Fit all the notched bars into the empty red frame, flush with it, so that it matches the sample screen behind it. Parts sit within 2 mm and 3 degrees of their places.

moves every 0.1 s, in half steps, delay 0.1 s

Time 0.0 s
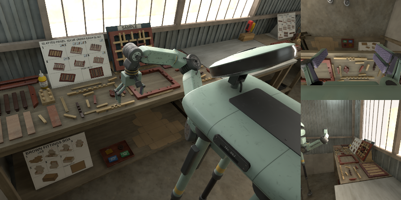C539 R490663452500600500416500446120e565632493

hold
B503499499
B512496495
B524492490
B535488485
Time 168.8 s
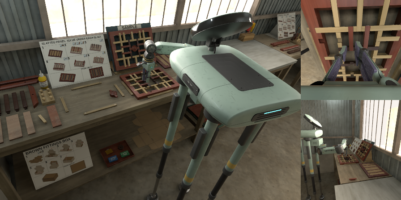C539 R517699555500600501454499589022e606651568

R594486551500532500500
R593494553500534500500e593480440
R595498553499534497500e587474435
R594500551499534497500
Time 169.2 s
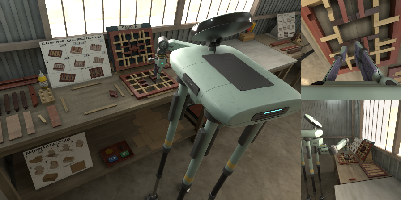C539 R537697567500600500477500597022e626649555

R592500550500534500500
R595500552500534500500
R595500552501534498500
R591500552501532498500
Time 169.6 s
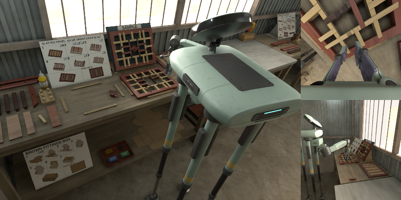C539 R555697576499600500499500600022e637651546

R591500552501532498500
R594500551501534498500e532486451
R595500552501534498500e527468446
R592500550501532498500e520478458
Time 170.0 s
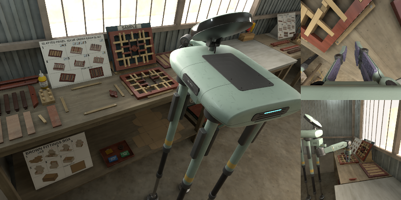C539 R576697588500600500525500597022e646651535

R591500552501532498500
R595500553501534498500
R592500550502534501500
R595500552502534501500
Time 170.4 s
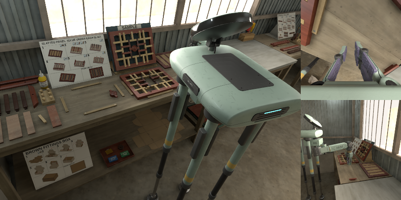C539 R596697599500600499548501588022e649649528

R595500553501534498500
R591500552501534498500
R593500553501534498500
R595500553501534498500
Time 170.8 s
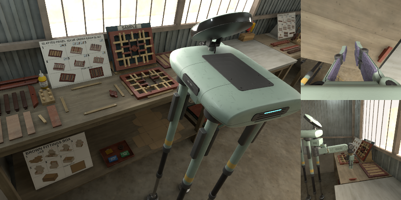C539 R616697610499600499569501573022e650649527

R590502554503532499500
R585504549503530499500
R581506545501528498500
R566508539501520498500
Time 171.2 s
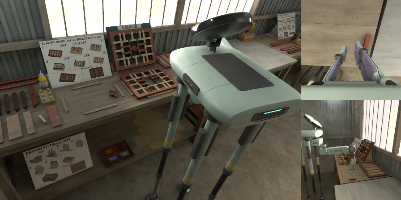C539 R636697621499600499584501554022e648650532

R548512531502512496500
R529514519
R513516510
R502514505
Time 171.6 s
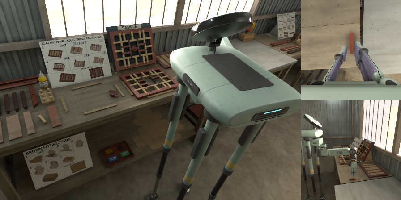C539 R646700626500600499588500547022e645652537

R498508504502500501500
R499504502
hold
hold
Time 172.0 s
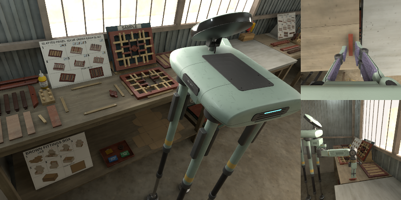C539 R646702627500600500588500547022e645653537

hold
R500512500
R500524500
R500532500
R500532500
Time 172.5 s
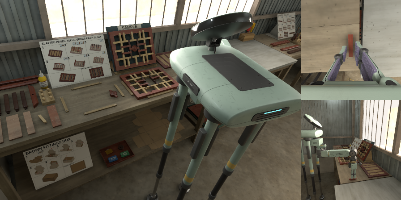C539 R646704627500600500588500547022e646654537

R500526500
R500518500
hold
hold
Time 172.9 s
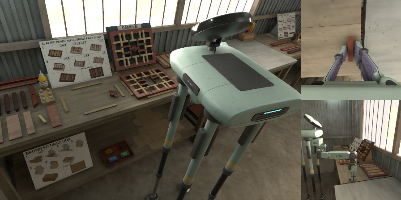C539 R646710627500600500588500547022e646657537

R500500500500500500478
hold
hold
hold
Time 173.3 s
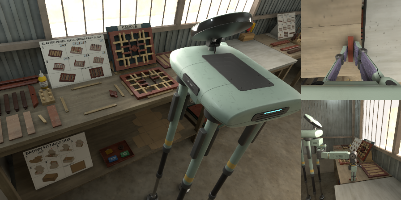C539 R646710627500600500588500547014e646657537

hold
hold
hold
hold
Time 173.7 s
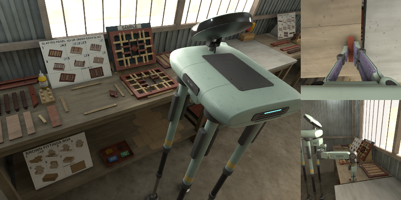C539 R646710627500600500588500547013e646657537

R500472500
R495446496500496500500
R470434483500486500500
R443442469500476500500
